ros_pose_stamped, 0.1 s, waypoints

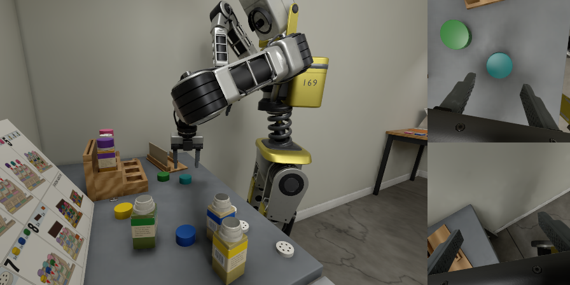R 254 -164 253, 12 -64 -76, -98 -19 0, 110. L 343 93 80, 4 -14 -99, -97 -26 0, 66. Base. Camera 219 773 344, 3 -97 -25, -100 -5 4
right_pose: {position: {x: 0.2545, y: -0.1642, z: 0.2526}, orientation: {x: 0.725, y: -0.596, z: 0.266, w: 0.221}}
right_gripper: {position: 0.1100}
left_pose: {position: {x: 0.3426, y: 0.0935, z: 0.0802}, orientation: {x: 0.791, y: -0.607, z: 0.060, w: 0.044}}
left_gripper: {position: 0.0662}
base: {forward: 0.0000, left: 0.0000, turn_left: 0.000}

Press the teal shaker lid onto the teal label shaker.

right_pose: {position: {x: 0.2545, y: -0.1637, z: 0.2526}, orientation: {x: 0.725, y: -0.595, z: 0.266, w: 0.221}}
left_pose: {position: {x: 0.3476, y: 0.0844, z: 0.0772}, orientation: {x: 0.791, y: -0.607, z: 0.060, w: 0.044}}
